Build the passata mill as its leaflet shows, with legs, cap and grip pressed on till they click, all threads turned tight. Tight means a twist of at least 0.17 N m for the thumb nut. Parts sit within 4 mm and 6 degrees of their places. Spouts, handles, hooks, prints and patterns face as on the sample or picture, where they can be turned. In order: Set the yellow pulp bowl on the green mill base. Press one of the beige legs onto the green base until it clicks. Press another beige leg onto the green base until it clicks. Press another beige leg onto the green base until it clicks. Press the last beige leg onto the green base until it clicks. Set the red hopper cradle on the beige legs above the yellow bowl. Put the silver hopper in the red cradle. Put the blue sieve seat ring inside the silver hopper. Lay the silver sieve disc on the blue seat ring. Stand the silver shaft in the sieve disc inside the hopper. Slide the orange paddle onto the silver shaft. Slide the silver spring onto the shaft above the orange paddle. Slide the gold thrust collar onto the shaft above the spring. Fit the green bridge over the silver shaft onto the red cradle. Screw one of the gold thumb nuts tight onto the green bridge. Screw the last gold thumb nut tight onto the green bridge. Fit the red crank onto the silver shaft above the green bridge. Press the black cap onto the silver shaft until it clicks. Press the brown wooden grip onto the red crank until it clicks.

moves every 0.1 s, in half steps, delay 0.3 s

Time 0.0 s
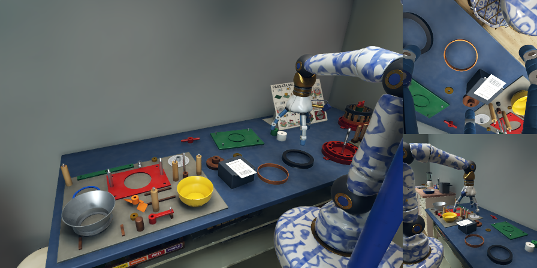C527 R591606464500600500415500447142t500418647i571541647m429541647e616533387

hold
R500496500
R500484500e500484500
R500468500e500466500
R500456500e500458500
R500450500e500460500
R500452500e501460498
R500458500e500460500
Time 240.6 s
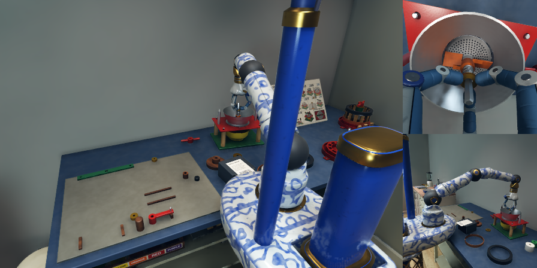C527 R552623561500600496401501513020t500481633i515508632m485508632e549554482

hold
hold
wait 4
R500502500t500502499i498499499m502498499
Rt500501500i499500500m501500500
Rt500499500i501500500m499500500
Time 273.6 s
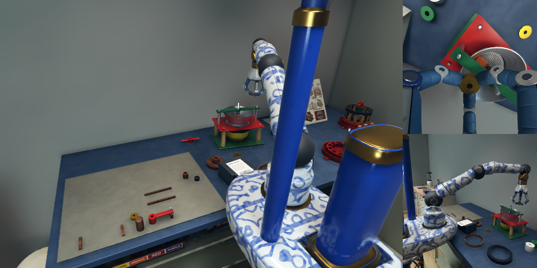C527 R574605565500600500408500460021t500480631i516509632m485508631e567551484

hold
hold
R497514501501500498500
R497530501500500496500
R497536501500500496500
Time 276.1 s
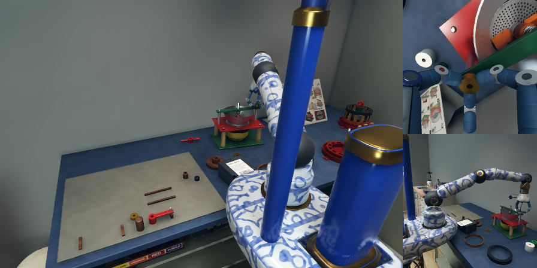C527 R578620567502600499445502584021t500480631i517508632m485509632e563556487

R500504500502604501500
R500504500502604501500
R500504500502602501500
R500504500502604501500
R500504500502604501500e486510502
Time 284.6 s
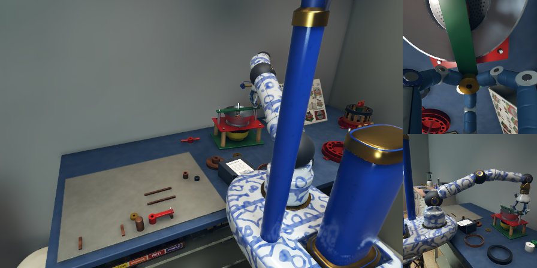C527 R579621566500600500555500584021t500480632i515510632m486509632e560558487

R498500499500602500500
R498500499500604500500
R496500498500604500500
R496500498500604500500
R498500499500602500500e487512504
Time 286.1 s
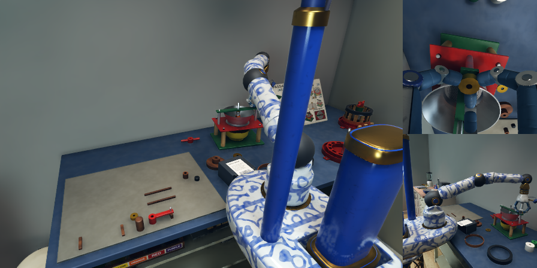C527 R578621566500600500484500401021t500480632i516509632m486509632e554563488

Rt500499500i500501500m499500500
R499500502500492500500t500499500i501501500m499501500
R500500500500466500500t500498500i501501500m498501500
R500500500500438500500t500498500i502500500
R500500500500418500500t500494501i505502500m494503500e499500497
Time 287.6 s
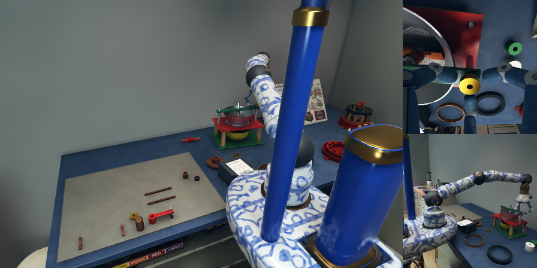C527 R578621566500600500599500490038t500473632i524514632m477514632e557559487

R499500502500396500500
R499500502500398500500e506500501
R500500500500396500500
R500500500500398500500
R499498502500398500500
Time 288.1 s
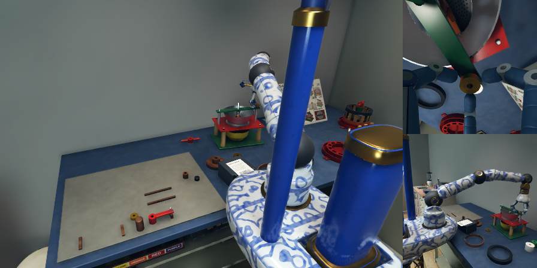C527 R578620566500600500563500578038t500473632i523513632m477514632e560557487

R499498502500398500500
R500498500500396500500
R498498499500396500500
R498500499500398500500e503496499
R498500499500398500500
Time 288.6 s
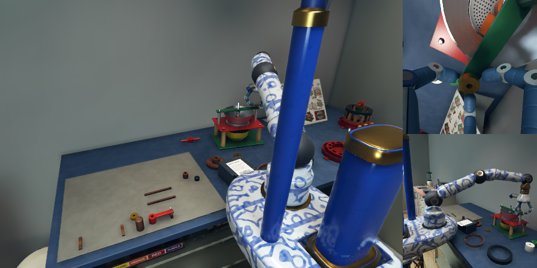C527 R578620567500600500470500595038t500473632i523513632m477514632e562557487

R498500499501398498500
R500498500503398499500
R500498500500396500500
R501500498500398500500
R501500498500398500500
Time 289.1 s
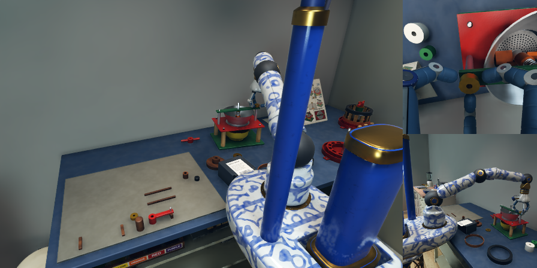C527 R578621567500600500404500527038t500473632i523513632m477514632e564555486

R499498497500398500500
R498498499500398500500e504498496
R501500498501410498500
R501500498501428498500
R503498499500458500500
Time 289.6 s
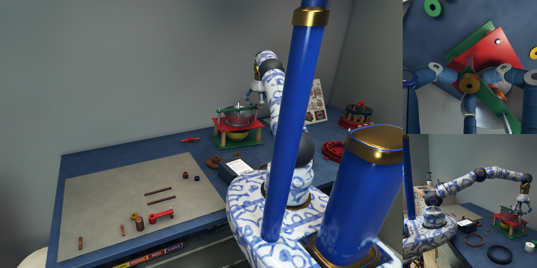C527 R578620566500600500425500434038t500473632i523513632m477514632e568553486

hold
hold
hold
hold
Rt500503500i498499500m502499500
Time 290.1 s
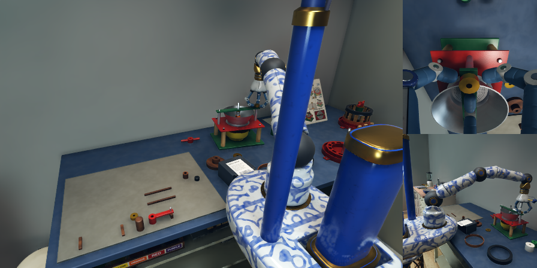C527 R578620566500600500470500404038t500473632i523513632m477514632e569553485

R500500500500502500500t500505500i496498500m504498500
R500500500500504500500
R500500500500510500500t500504500i496498500m504497500
R500500500500534500500t500503500i496498500m504497500
R500500500500560500500t500503500i496498500m504497500
R497500501500582500500t500497500i496498500m504498500
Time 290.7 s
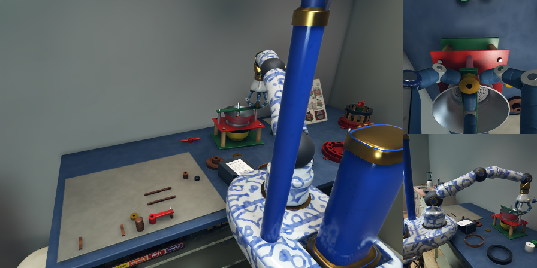C527 R578620566500600500468500405030t500478632i520512632m480512632e569553486

R497500501500596500500t500500499i498499499m502499499
R499500502500602500500t500504497i494496496m506497496
R502500501500602500500t500509495i490494492m510494492
R502500501499602502500t500509495i489494492m511493492e486510502
R502498501499604502500t500509496i488493493m511492493
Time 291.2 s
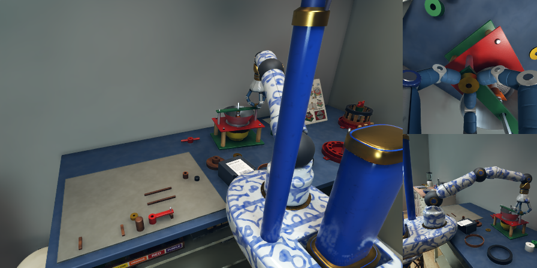C527 R578620566500600500414500449024t500478632i517510633m484510632e567553486

R502498501500602500500
R502498501500602500500
R502498501500604500500
R500498500500604500500
R501498498500602500500
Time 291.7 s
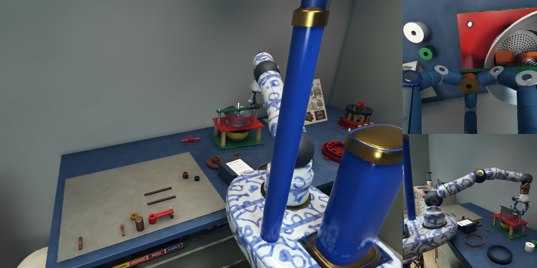C527 R578621567500600500410500544021t500480632i515509632m486510632e564555487

R501500498499602502500
R501500498499602502500
R501500498500602500500e486506502
R501500498500602500500
R499500497500602500500
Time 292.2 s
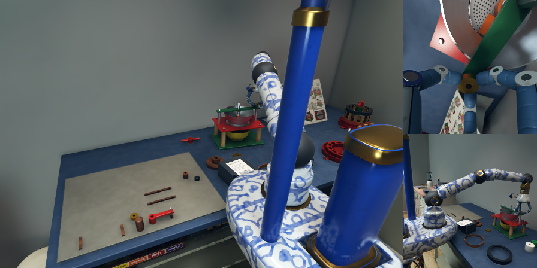C527 R578621567500600500489500599021t500480632i515509632m486509632e562557487

R499500497500604500500
R499500497500604500500
R499500497500604500500
R498500499500602500500e486510502
R498500499500602500500
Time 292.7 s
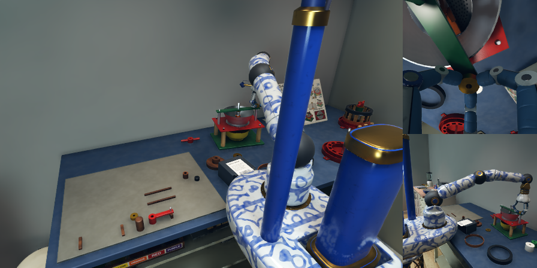C527 R579621566500600500577500564021t500480632i515509632m486510632e559558487

R496500498500604500500
R496500498500604500500
R496500498500602500500
R496500500500602500500
R496500500500602500500
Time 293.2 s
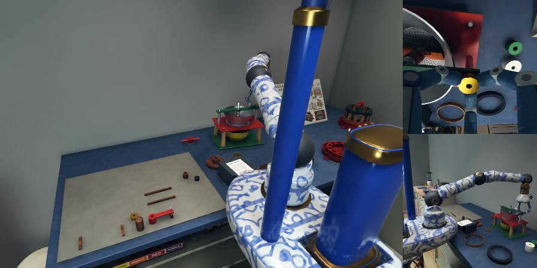C527 R579621566500600500595500470021t500480632i515509632m486510632e557560488

R496500500500602500500e489512504
R496500500500600500500
R497500501500588500500
R497500501500572500500
R497500501500542500500
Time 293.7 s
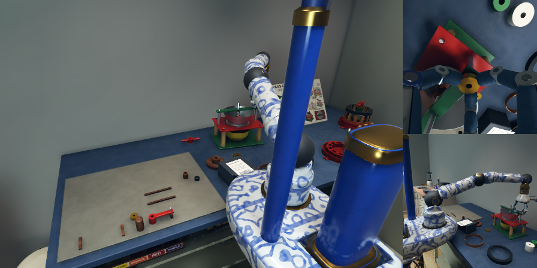C527 R578620566500600500527500404021t500480632i515509632m486510632e555562488

hold
hold
Rt500507496i491495494m507494494
R498500499498496499500t500502499i497498498m503498498
R498500499498494499500t500499500i501500500m499500500
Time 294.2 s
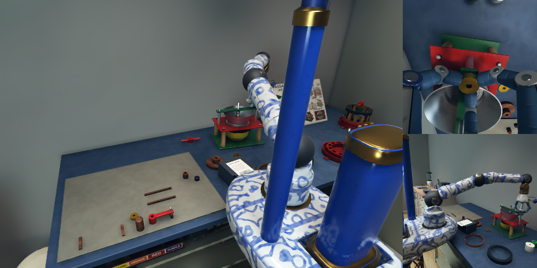C527 R578620566500600501483501401021t500480632i515509632m486510632e554563488

R498500499500490500500t500499500m499501500
R500500500500466500500t500498500i501501500m498501500
R500500500500440500500t500498500i501501500m498501500
R500500500500418500500t500494500i505503500m494503500
R500500500500406500500i507503500m494503500e503498499
R502500501500400500500t500497500
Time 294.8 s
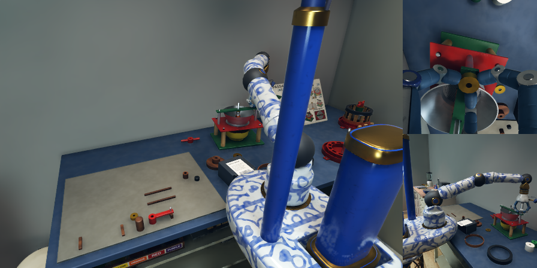C527 R578620566500600500496500400025t500478632i517510633m485511632e554563488

R502500501500400500500i503501500m497501500
R503498499502402501500
R503498499502402501500i499500500
R502498501500400500500
R502498501500400500500e506500501
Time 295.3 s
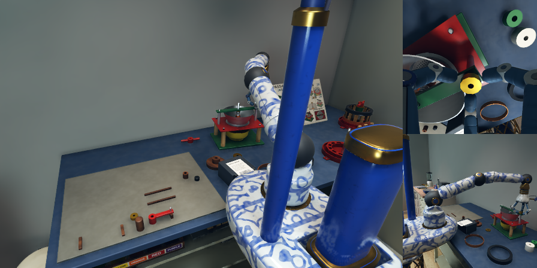C527 R578621566500600500575500434037t500473632i524513633m478514632e556561488

R502500501500398500500
R500500500500400500500
R502498501500400500500
R500500500500400500500
R499500502500400500500
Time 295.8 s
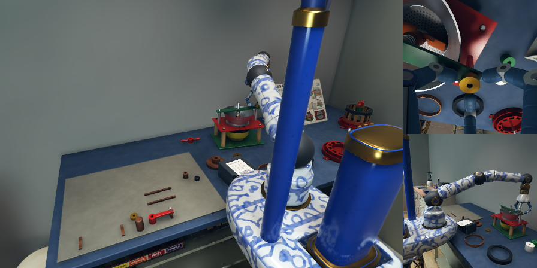C527 R578621566500600500597500524037t500473632i523513633m478514632e558559488

R501498503500400500500
R500498500500400500500
R500500500502400501500e501494498
R500500500502402501500
R499498502501400498500
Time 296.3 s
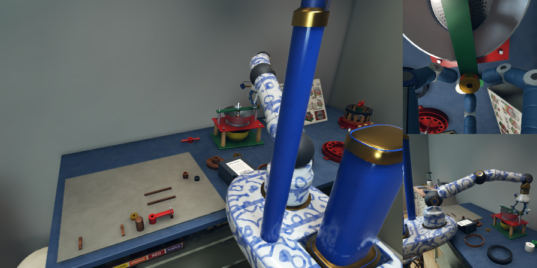C527 R578620567500600500535500594037t500473632i523513633m478514632e561558487

R500498500501400498500
R498498499500398500500
R498500499500400500500
R500500500501402498500
R498498499501400498500
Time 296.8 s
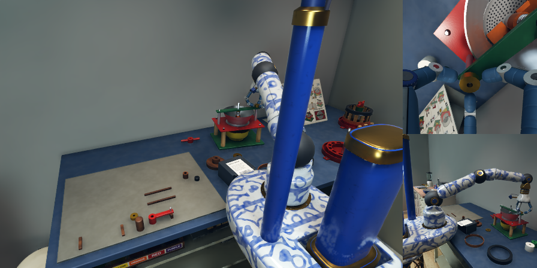C527 R578620567500600500443500582037t500473632i523513633m478514632e563556487

R499498497500402500500
R501500498500412500500
R500500500500428500500e500502500
R500500500500460500500
hold
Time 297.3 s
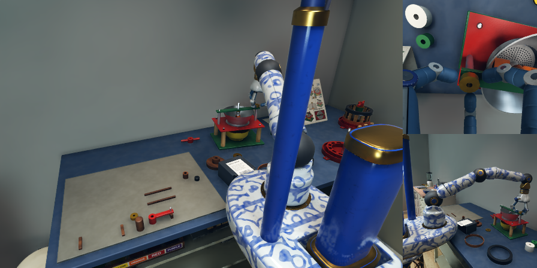C527 R578620567500600500400500500037t500473632i523513633m478514632e566554486

R500498500500498500500
hold
R500500500t500503500i498498500m502498500
R500500500500502500500t500505500i496497500m503497500
R500500500500504500500m504497500
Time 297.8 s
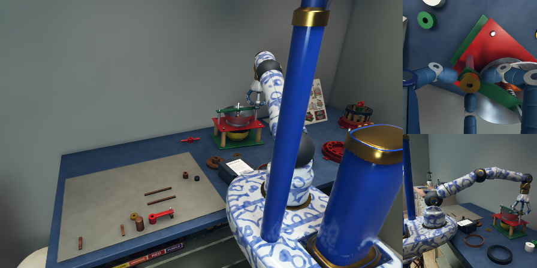C527 R578620567500600500406500466037t500473632i523513633m478514632e566554486

R500500500500504500500t500504500i496498500m504498500
R500500500500504500500t500503500i496498500m504498500
R501500498500504500500i496498500m504498500
R500500500500504500500t500498500i500501500m504498500
Rt500499500i499499499m500499500
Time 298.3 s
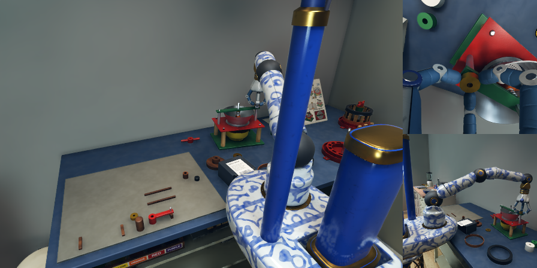C527 R578620567500600500405500469027t500478632i519511633m482511632e566554486

R500500500500508500500t500506497i491495494m508495495
R500500500500534500500t500513493i482490488m515491489
R500498500500562500500t500510494i485492490m513493490
R500498500500582500500t500510494i485492490m513493490
R502498501500596500500t500511493i484491488m515491488
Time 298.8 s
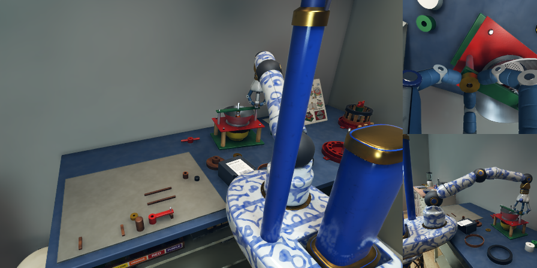C527 R578620567500600500403500477023t500480632i517510632m485509632e566554486

R502498501500604500500t500513492i482490486m517490486
R502498501500604500500t500514490i480489484m519489484
R500498500499604502500t500515490i479488483m520489483
R501498498499602502500
R501498498500604500500
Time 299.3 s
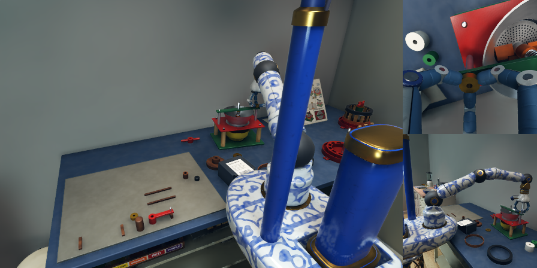C527 R578620567500600500419500559022t500480632i517509632m485509632e564555486

R501498498500604500500e487508503
R501498498499602502500
R501498498499602502500
R501498498500602500500
R501498498500600500500
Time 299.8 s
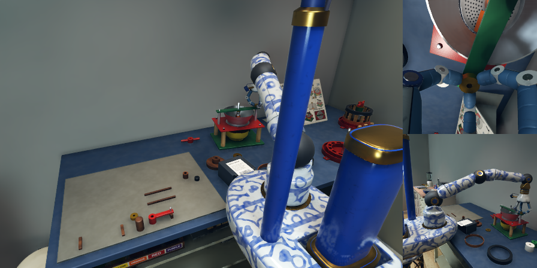C527 R578620567500600500505500600022t500480632i516510632m485509632e561557487

R501498498500590500500
R501498498500574500500e487506500
R501498498500542500500
hold
Rt500514491i481489485m519490485
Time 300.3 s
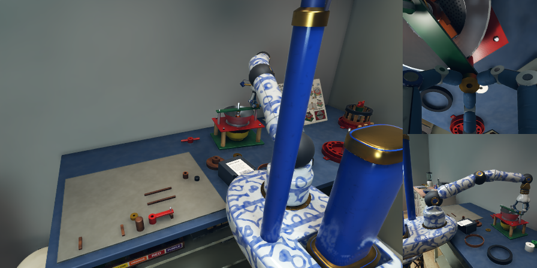C527 R579620566500600500582500557022t500480632i516510632m485509632e560558487

Rt500510493i485491489m515492489
hold
hold
Rm515493489
R499498497
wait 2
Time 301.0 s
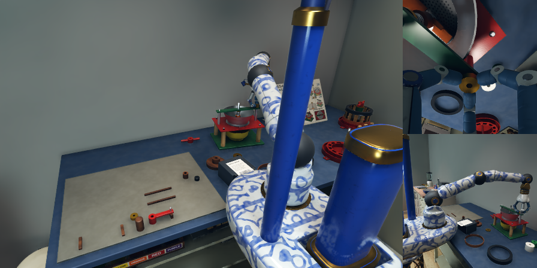C527 R579620566500600500589500546022t500480632i516509632m485508632e558559488

R498498499500530500500t500513491i482490486m518491486
R499498497500562500500t500510493i485491489m515493489
R499498497500580500500t500511493i484491489m516492489
R498498499500590500500t500513491i481490486m517491486
R498498499500598500500t500514490i479489484m519490484
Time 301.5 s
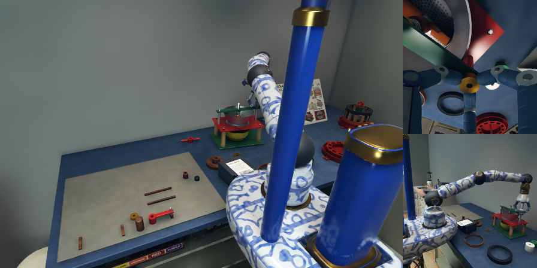C527 R579620566500600500595500531022t500480632i517510632m485509632e558559488

R498498499500598500500t500515490i479488483m520489483
R498498499500598500500
R496498498500596500500e487508500
R496498498500584500500
R498498499500570500500t500512492i481492487m515491488
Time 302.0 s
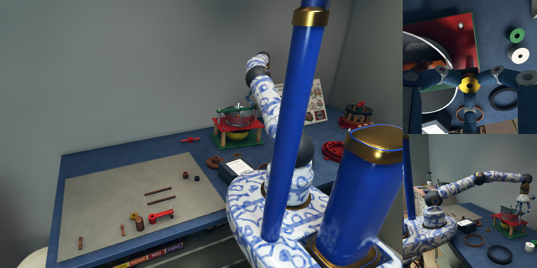C527 R578620566500600500584500446022t500480632i517509632m485509632e557560488

R500498500500540500500m514489488
Rt500513491i477493485m515487486
Rt500515490i475493483m517486484
hold
Rt500511492i480494487m514489488
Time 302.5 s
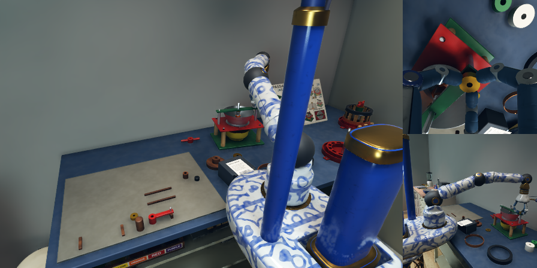C527 R578620566500600500539500408022t500481632i519507632m487511632e555562488

Rt500504498i493498497m505496497
R498498499500500500500t500499500i500499500m499500500
R498498499500498500500t500498500i501500500m499501500
R500500500500492500500t500498500i501500500m498501500
R500500500502468501500t500498500i501501500m497501500
R500500500502440501500t500494500i504503499m493503500
R500498500501420498500t500495500i504505499m493502500
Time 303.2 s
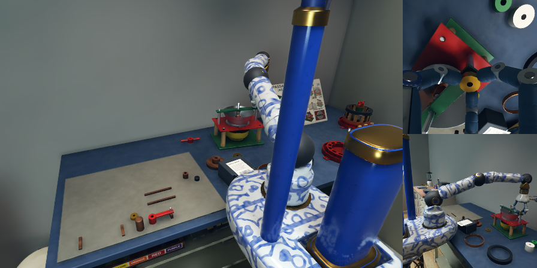C527 R578620566500600500541500409025t500479632i521507633m486512632e555562488

R503500499501408498500t500497500i502505499
R503500499500400500500i500503500m496500500e506498501
R502498501500400500500m498500501
R502498501500400500500
R502498501500398500500
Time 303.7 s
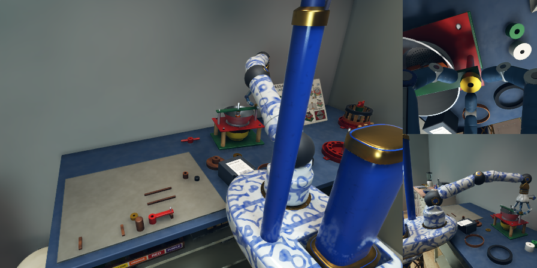C527 R578620566500600500589500455037t500473632i524512632m479514632e555560487

R502500501500398500500
R501500503500402500500m500499500
R499498502500400500500
R500498500500402500500e503498499
R500500500500414500500
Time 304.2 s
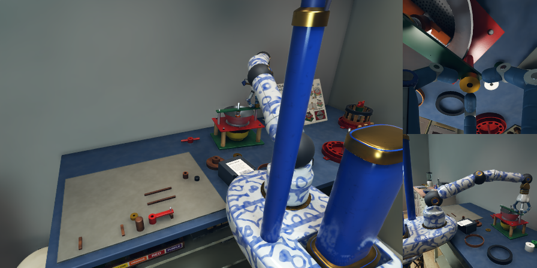C527 R578620566500600500587500549037t500474632i523513632m477514633e558558487

R500500500500430500500
R500498500500458500500
R500500500
hold
hold
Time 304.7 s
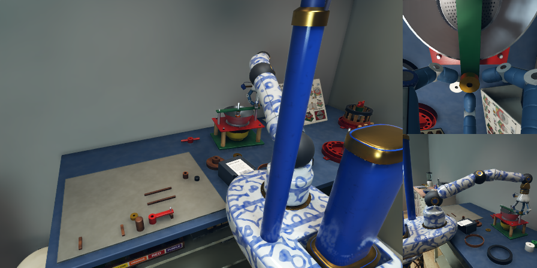C527 R579620566500600500527500596037t500474632i523513632m477513633e560557487

R500500500500502500500t500502501i498500501m503499500
Rt500505501i496498501m505498500
R500498500500504500500t500505500m505497500
Rt500504500i495497500m504497500
R500500500500504500500t500503500i495497500m504497500
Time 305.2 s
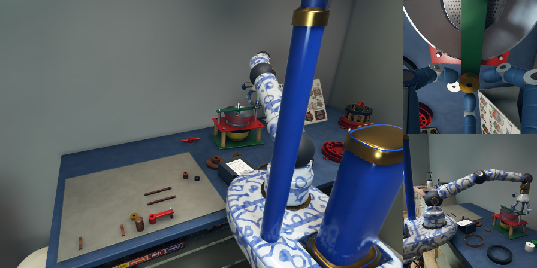C527 R578620567500600500525500597035t500475633i523513633m478513633e560558487

R500500500t500503500i495497500m504497500
R500500500500502500500t500498500i499500500m505497500
R500500500500508500500t500502498i495497497m505498497
R501500498500528500500t500509494i486492490m513493490
R499500497500550500500t500513492i483490487m515491487
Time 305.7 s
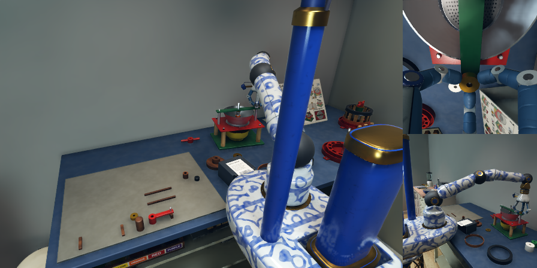C527 R578620567500600500528500596024t500479633i518510634m484509633e560558487

R499498497500568500500t500511493i484492488
R498498499500578500500t500512492i481492486m515488486
R498498499500576500500t500514491i478492484m515485485
R498498499500562500500t500515490i476491482m516483483
R498498499502536501500i475492481m515482483
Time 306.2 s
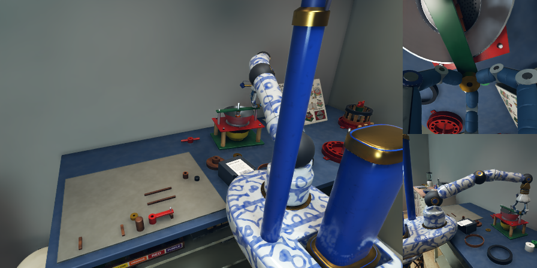C527 R579620566500600500565500576022t500480632i518507633m487512632e560558487

hold
R498498499500504500500i474493481m514481483
hold
hold
R497498501501500498500t500512492i479494486m513487487
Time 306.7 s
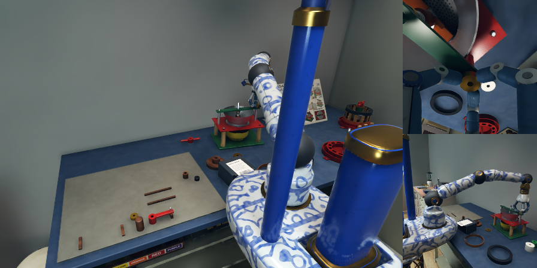C527 R579620566499600500588500547022t500480632i519506633m489512632e559558487

Rt500504498i492498497m504494497
R498498499500498500500t500499500i500500501m499500500
R498498499500492500500t500498500i501500500m499501500
R498498499500470500500t500497500i501501500m498501500
R500500500500446500500t500497500i502501500m498501500e500502500
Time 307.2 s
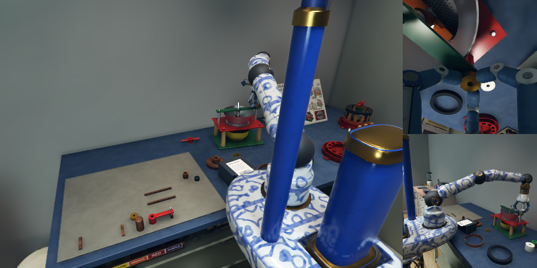C527 R579620566500600500588500548022t500480632i519507633m489512632e559558487

R500500500501424498500t500495500i504503499m493502499
R499500502501414498500i504504499m491501500
R500498500500418500500i502505499m492500500
R502498501500434500500i500503500
R500500500500462500500m498499500
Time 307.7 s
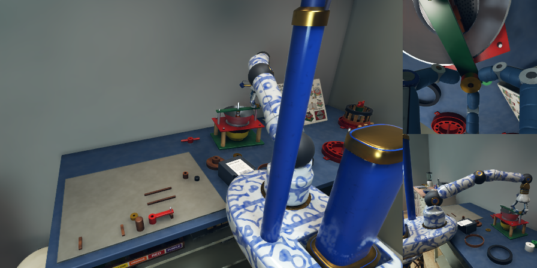C527 R578620566500600500556500583032t500475632i523509633m484515632e559558487

hold
hold
Rt500503500i497499500m502498500
R500498500500502500500t500505500i495498500m504497500
R500500500500504500500
